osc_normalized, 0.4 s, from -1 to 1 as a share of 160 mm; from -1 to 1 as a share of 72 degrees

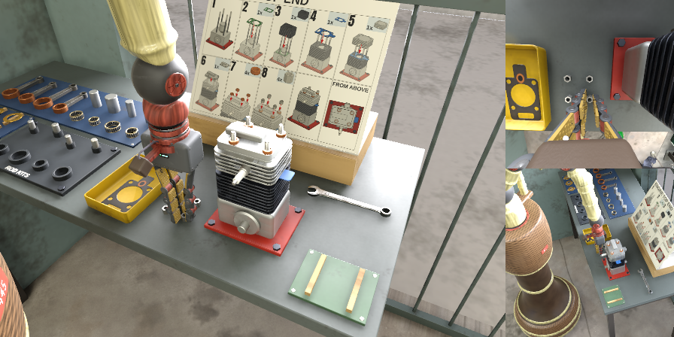R 437 214 24, 0 0 -100, 74 -67 0, 12. Camera 403 -329 542, 24 75 -62, 95 -31 -1

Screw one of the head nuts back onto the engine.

[0.002, -0.001, 0.059, 0.000, 0.000, 0.000, 0.89]
